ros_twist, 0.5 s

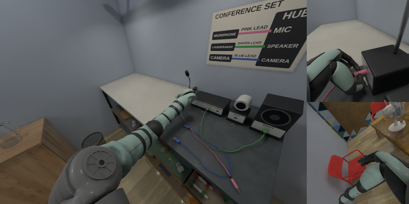R 149 -401 454, 91 -30 -29, -39 -83 -39, 81, tips 13 -10 103, 18 89 104, 3 90 105. L 720 461 35, 62 8 -78, 11 -99 -1, 2, tips 14 -27 90, 16 -46 93, 5 -38 52. Base. Head 49 27. Camera 160 70 501, 48 67 -56, 74 -65 -15

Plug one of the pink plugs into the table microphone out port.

right_twist: {linear: {x: 0.000, y: 0.000, z: 0.000}, angular: {x: 0.00, y: 0.00, z: 0.00}}
right_gripper: {position: 0.081}
right_thumb: {thumb_x: 0.000, thumb_y: 0.000, thumb_z: 0.000}
right_index: {index_x: 0.000, index_y: 0.000, index_z: 0.000}
right_middle: {middle_x: 0.000, middle_y: 0.000, middle_z: 0.000}
left_twist: {linear: {x: 0.000, y: 0.000, z: 0.000}, angular: {x: 0.00, y: 0.00, z: 0.00}}
left_gripper: {position: 0.017}
left_thumb: {thumb_x: 0.000, thumb_y: 0.016, thumb_z: 0.002}
left_index: {index_x: -0.004, index_y: -0.028, index_z: -0.003}
left_middle: {middle_x: 0.000, middle_y: 0.004, middle_z: 0.012}
cmd_vel: {linear: {x: 0.000, y: 0.000}, angular: {z: 0.000}}
head: {pan: 0.00, tilt: 0.00}
